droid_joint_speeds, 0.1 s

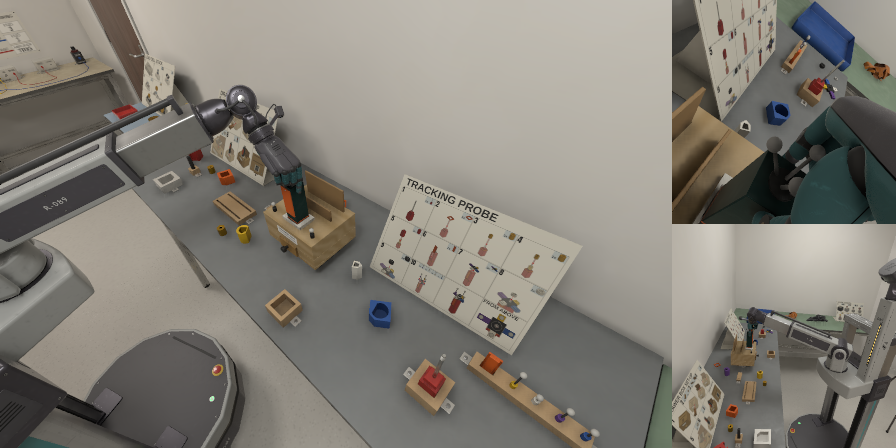R joints 40 102 157 -33 -87 70, 514 -507 272, 5 1 -100, -36 -93 -2, 20, tips 15 17 122, 15 71 123, 7 32 71, -8 29 64, -17 31 56. Torso joints 664. Base. Camera -23 -896 756, 64 32 -70, 40 -92 -6

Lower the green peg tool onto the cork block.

[0.01, -0.01, 0.003, 0.00, 0.01, -0.01, 0.95, -0.010, -0.123, 0.049, -0.015, 0.119, 0.040, 0.000, 0.000, 0.000, 0.000, 0.000, 0.000, 0.000, 0.000, 0.000, -0.001, 0.000, 0.000, 0.00]
